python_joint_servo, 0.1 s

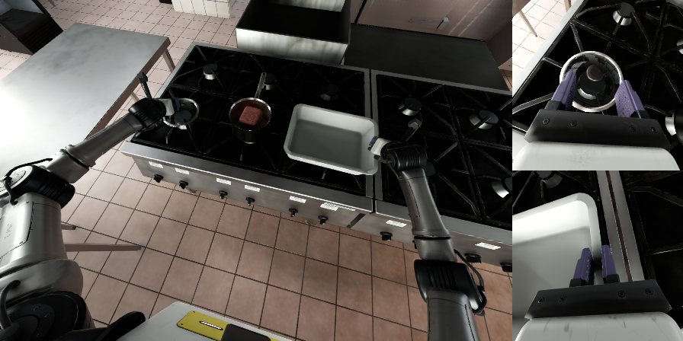R joints 41 37 -35 81 -148 52 30, 706 -343 136, 77 5 -64, -3 -99 -11, 16. L joints 48 62 -56 88 -155 46 60, 651 506 178, 80 25 -54, 30 -95 0, 64. Torso joints 486. Base. Camera 218 16 698, 40 11 -91, 26 -97 0
right.servo_j([0.709, 0.642, -0.602, 1.407, -2.577, 0.916, 0.517])
right.gripper.move(0.016)
left.servo_j([0.843, 1.078, -0.980, 1.537, -2.711, 0.804, 1.054])
left.gripper.move(0.064)
torso.move(0.486)
base.move(0.000, 0.000, 0.000)

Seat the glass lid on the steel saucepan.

right.servo_j([0.710, 0.642, -0.603, 1.406, -2.582, 0.917, 0.517])
right.gripper.move(0.013)
left.servo_j([0.847, 1.072, -0.981, 1.525, -2.709, 0.799, 1.048])
